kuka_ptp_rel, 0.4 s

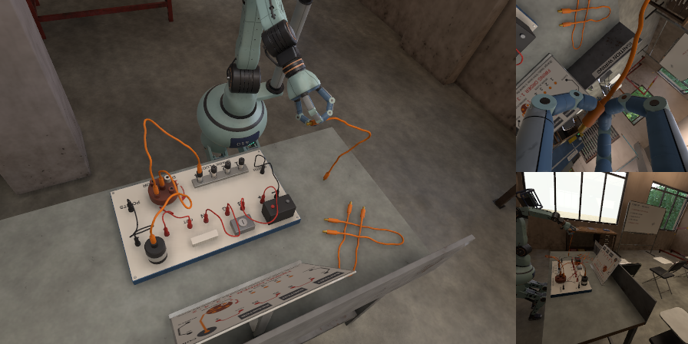R joints 17 -20 103 42 43 -62, 485 -18 393, 78 21 -59, 50 34 80, 9, tips 0 -16 132, 8 7 130, -6 8 130. Torso joints 128. Base. Camera 1004 -530 1047, -52 33 -79, 43 90 10

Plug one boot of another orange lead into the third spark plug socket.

PTP_REL {A1 17.65, A2 5.09, A3 5.08, A4 16.41, A5 10.81, A6 -1.43}
GRIP(0.2)
SET_thumb({thumb_x 0.0, thumb_y -2.3, thumb_z 1.1})
SET_index({index_x 5.7, index_y 1.5, index_z 4.0})
SET_middle({middle_x -5.1, middle_y 2.8, middle_z 4.2})
